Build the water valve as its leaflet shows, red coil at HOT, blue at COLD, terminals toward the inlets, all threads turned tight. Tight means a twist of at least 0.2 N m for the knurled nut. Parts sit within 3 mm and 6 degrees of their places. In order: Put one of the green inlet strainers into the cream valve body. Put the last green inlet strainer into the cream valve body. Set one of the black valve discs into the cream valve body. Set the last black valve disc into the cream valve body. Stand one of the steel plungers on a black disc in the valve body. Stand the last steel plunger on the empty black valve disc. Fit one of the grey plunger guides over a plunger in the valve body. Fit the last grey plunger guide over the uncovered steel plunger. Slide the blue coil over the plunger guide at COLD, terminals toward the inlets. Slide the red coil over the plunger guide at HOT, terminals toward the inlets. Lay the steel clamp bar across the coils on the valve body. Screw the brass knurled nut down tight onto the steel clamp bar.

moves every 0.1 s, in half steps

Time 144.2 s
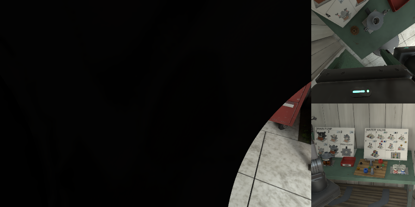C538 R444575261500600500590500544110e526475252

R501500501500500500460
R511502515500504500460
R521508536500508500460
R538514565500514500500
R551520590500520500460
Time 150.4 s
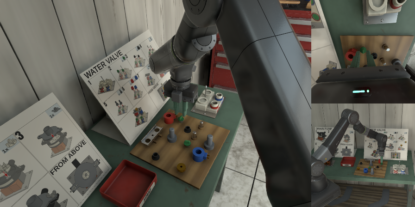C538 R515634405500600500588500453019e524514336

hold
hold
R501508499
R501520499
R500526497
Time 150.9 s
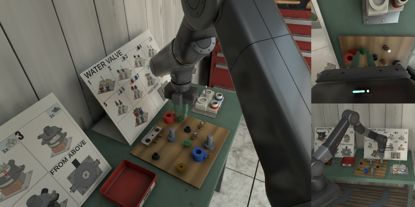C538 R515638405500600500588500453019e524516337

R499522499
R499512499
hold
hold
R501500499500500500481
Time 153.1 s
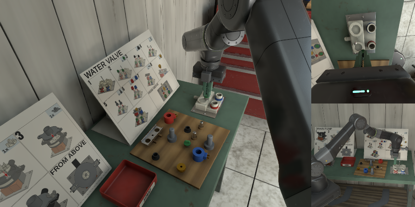C538 R545628425500600500587500451004e541521345

R576492550
R557498538500502500500
R533504520
R513510506
R501508501
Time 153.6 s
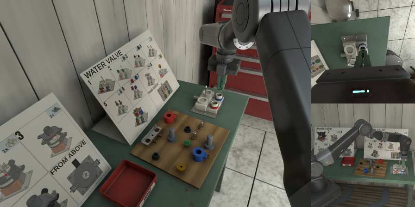C538 R558628434500600500586500450004e548529351

R499504499
R500500497
hold
hold
hold
R499506499
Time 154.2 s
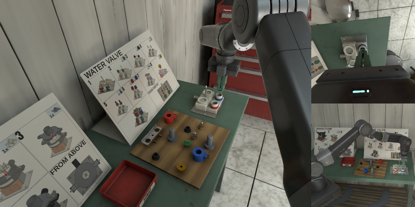C538 R558629434500600500586500450004e548530351

R496512499500498500500
R496512499
R499508499
R500512497
R500516497
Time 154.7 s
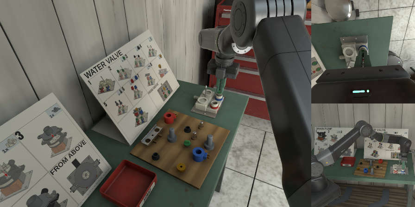C538 R558633435500600500587500451004e548532352

R500516497
R500512497
hold
hold
R500498497501500499510
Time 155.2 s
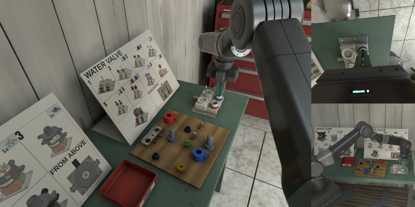C538 R558635435500600500587500451004e548533353

R500498497501500499509
R500498497500500500500
hold
hold
R499498499
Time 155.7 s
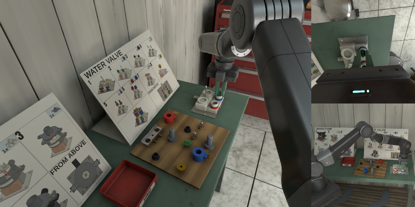C538 R558635435500600500587500451013e548533353

hold
hold
hold
R500482497
R495466493500502500507
R483464471500516500500
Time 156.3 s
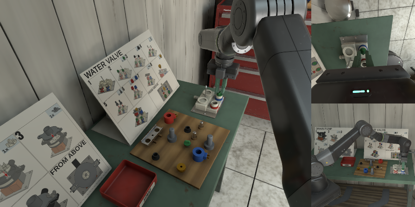C538 R557631434500600500586500449013e548531352

R465472444500534500500
R447482419500552500500
R433494401500564500500
R430502393500568500500
R430504393500568500500
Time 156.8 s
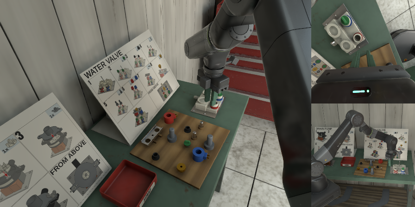C538 R541629410500600501547500412020e540513339

R431504394500568500500
R431502394500568500500
R431502394499568501500
R433504396499566501500
R442508409500558500500
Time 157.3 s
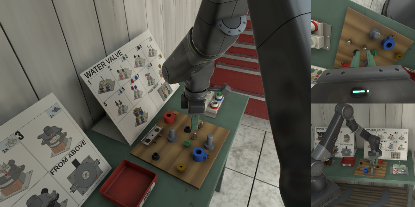C538 R523631382500600501487501401020e529500325

R453512427500548500500
R471516455499530501500
R488516481499512501500
R497510494
R500504497
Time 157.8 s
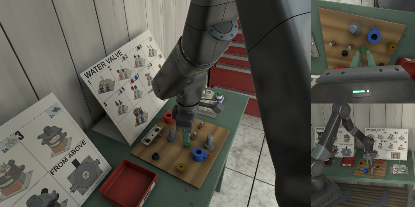C538 R517634374500600500468500405020e524499321

R501502499500500500500
R501500499
hold
hold
R501510499500496500500
R501520499500492500500
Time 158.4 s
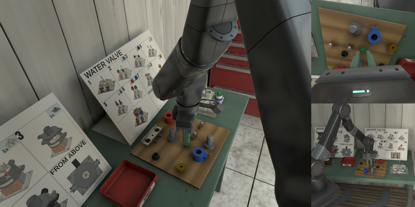C538 R517635374500600500469500405020e524500322

R501524499
R501522499
R501514499
hold
hold
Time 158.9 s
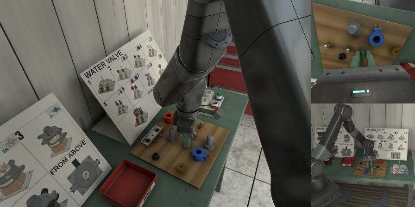C538 R517640374500600500472500404020e523503325

R500498497501500501480
hold
R501498499500500500500
hold
hold
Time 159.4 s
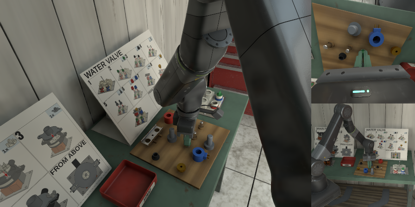C538 R517640374500600500472500404004e523503325

hold
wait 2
R499486499
R501468501500498500500
R510446512500488500500
R523436529500476500500
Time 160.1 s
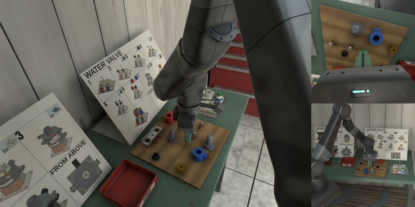C538 R518634375500600500475500403004e525499322

R542448560500452500500
R562470589500428500500
R573488604499416499500
R574494606501412499500
R574496606501412499500
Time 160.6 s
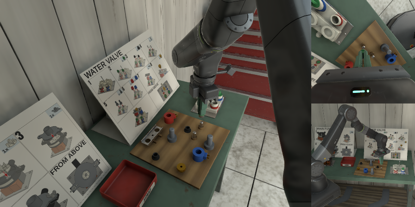C538 R534626398500600500539500408004e536504331

R571496603501416499500
R562500592500424500500
R553504575500436500500
R533510547503460500500
R515514519503482500500
